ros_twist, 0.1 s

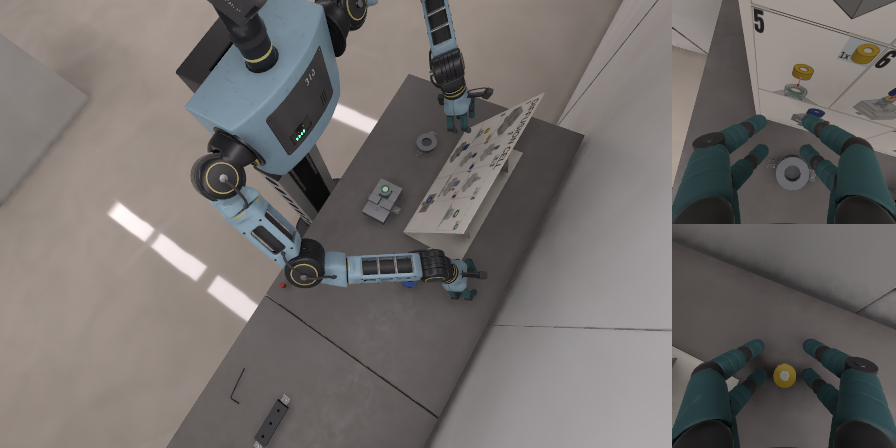R 619 -83 25, 47 21 -86, 41 -91 0, 39, tips 19 -28 131, 19 28 131, -19 28 131, -19 -28 131. L 390 321 125, 32 8 -94, 26 -97 0, 36, tips 19 26 131, 19 -26 131, -19 -25 131, -19 26 131. Base. Camera 516 -283 995, -32 15 -94, 83 53 -19

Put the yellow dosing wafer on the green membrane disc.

right_twist: {linear: {x: 0.000, y: 0.000, z: 0.000}, angular: {x: 0.00, y: 0.00, z: 0.00}}
right_gripper: {position: 0.034}
right_thumb: {thumb_x: 0.000, thumb_y: -0.050, thumb_z: 0.000}
right_index: {index_x: 0.000, index_y: 0.040, index_z: 0.000}
right_middle: {middle_x: 0.000, middle_y: 0.040, middle_z: 0.000}
right_ring: {ring_x: 0.000, ring_y: -0.040, ring_z: 0.000}
left_twist: {linear: {x: 0.000, y: 0.000, z: 0.000}, angular: {x: 0.00, y: 0.00, z: 0.00}}
left_gripper: {position: 0.036}
left_thumb: {thumb_x: 0.000, thumb_y: 0.000, thumb_z: 0.000}
left_index: {index_x: 0.000, index_y: 0.000, index_z: 0.000}
left_middle: {middle_x: 0.000, middle_y: 0.000, middle_z: 0.000}
left_ring: {ring_x: 0.000, ring_y: 0.000, ring_z: 0.000}
cmd_vel: {linear: {x: 0.000, y: 0.000}, angular: {z: 0.00}}
